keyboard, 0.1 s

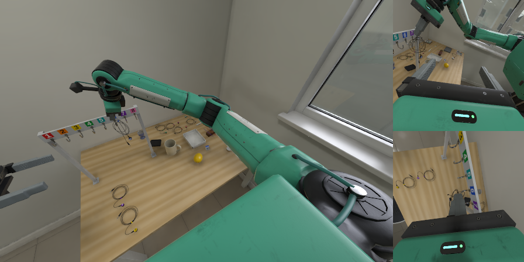R -360 347 446, -42 90 14, -44 -33 84, 0. L -401 316 174, 79 15 59, 61 -18 -77, 110. Base. Head -29 44. Camera 782, 0 69 72, 100 0 0

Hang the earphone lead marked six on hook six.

R> a6 r1 w5
